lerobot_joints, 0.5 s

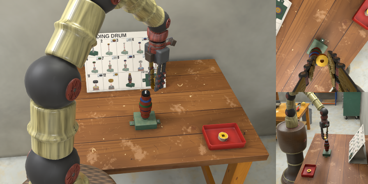R joints 21 15 27 87 -1 51 -159, 584 -211 1042, 0 -1 -100, -66 -75 1, 30. Torso joints 260. Camera -368 -258 1783, 76 10 -64, 13 -99 1
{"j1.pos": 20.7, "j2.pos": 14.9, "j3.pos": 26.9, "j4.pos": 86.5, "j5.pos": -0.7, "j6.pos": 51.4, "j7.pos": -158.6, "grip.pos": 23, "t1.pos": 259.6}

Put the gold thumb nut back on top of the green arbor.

{"j1.pos": 17.4, "j2.pos": 14.0, "j3.pos": 28.2, "j4.pos": 88.4, "j5.pos": -0.1, "j6.pos": 49.3, "j7.pos": -165.1, "grip.pos": 16, "t1.pos": 259.6}
